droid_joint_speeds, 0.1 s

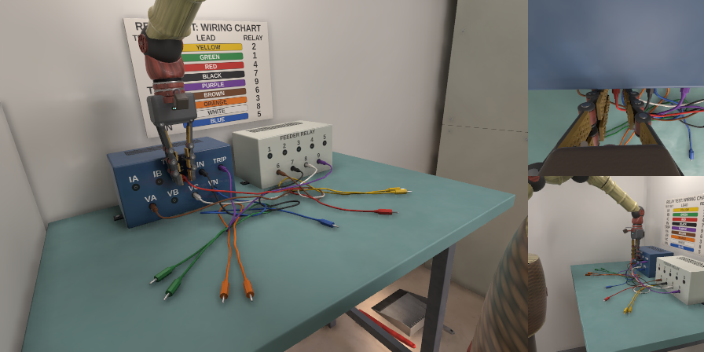R joints -8 44 21 58 0 57 12, 770 104 110, -2 0 -100, -8 -100 0, 22. Torso joints 300. Base. Camera 138 338 309, 76 -56 -32, -61 -79 -7

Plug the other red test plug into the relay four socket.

[0.02, -0.29, 0.07, 0.25, 0.00, -0.02, 0.06, 0.84, 0.000, 0.000, 0.000, 0.00]
